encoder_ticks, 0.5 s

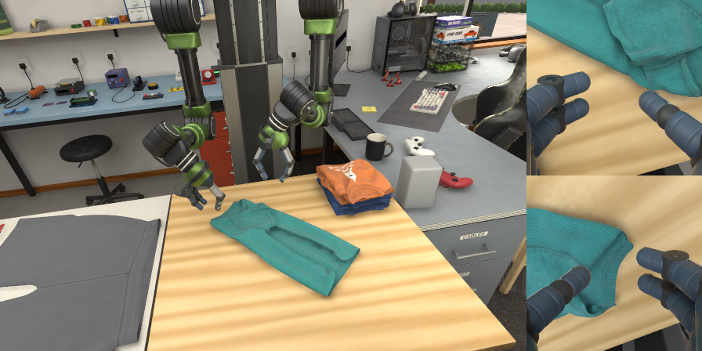R joints 13 -7 122 43 -102 127, 407 -208 81, -10 11 -99, -53 -84 -4, 36, tips 0 -27 145, 12 26 147, -12 26 147. L joints -28 -6 130 38 -102 104, 380 -6 130, 26 -8 -96, -40 -92 -3, 38, tips 0 28 145, 12 -27 146, -12 -27 146. Torso joints 621. Base. Camera 1134 -121 632, -83 9 -55, 15 99 -7
2196,1970,3440,2540,891,3489,36,0,-27,145,12,26,147,-12,26,147,1726,1982,3527,2477,885,3235,38,0,28,145,12,-27,146,-12,-27,146,621,0,0,2048

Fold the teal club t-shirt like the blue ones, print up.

2201,1954,3418,2539,919,3462,36,0,-27,145,12,26,147,-12,26,147,1600,2013,3447,2484,860,3163,38,0,28,145,12,-27,146,-12,-27,146,621,0,0,2048
